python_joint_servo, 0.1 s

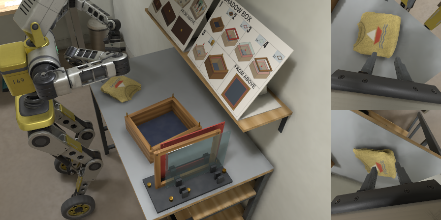R joints 90 -4 -104 127 -120 98 91, 269 45 892, 47 1 -88, -59 75 -31, 46. L joints 97 54 -111 109 -64 58 -102, 387 138 892, -14 -47 -87, -59 74 -31, 46. Torso joints 386. Base. Camera 161 -1236 1945, 24 65 -72, 94 -35 0
right.servo_j([1.563, -0.075, -1.815, 2.215, -2.097, 1.707, 1.587])
right.gripper.move(0.046)
left.servo_j([1.687, 0.936, -1.942, 1.902, -1.116, 1.005, -1.780])
left.gripper.move(0.046)
torso.move(0.386)
base.move(0.000, 0.000, 0.000)

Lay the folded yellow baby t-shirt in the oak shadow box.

right.servo_j([1.540, -0.019, -1.837, 2.220, -2.149, 1.639, 1.569])
left.servo_j([1.681, 0.876, -1.959, 1.880, -1.137, 1.016, -1.727])
left.gripper.move(0.044)
